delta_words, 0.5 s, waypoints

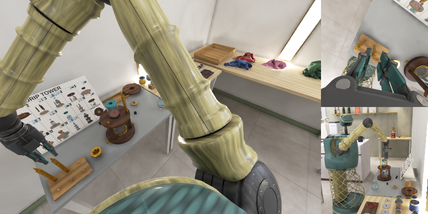R -464 484 233, 0 100 0, 48 0 88, 25. Camera 670, 0 68 73, 100 0 0

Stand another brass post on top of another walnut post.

R down 55 near 1 ccw 1
